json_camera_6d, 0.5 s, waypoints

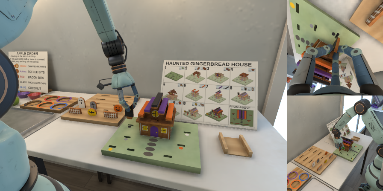R -61 50 654, 23 96 19, 30 -25 92, 7, tips 0 -13 146, 8 7 145, -9 7 145. Base. Camera 373, -2 -94 -34
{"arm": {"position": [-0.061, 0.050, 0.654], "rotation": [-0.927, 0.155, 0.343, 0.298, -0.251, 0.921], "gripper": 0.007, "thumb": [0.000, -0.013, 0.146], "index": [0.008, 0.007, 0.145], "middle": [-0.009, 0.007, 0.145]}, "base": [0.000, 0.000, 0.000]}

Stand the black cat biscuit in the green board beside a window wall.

{"arm": {"position": [-0.056, 0.072, 0.656], "rotation": [-0.924, 0.160, 0.347, 0.302, -0.250, 0.920], "gripper": 0.000, "thumb": [0.000, -0.007, 0.143], "index": [0.004, 0.003, 0.143], "middle": [-0.005, 0.003, 0.143]}, "base": [0.000, 0.000, 0.000]}
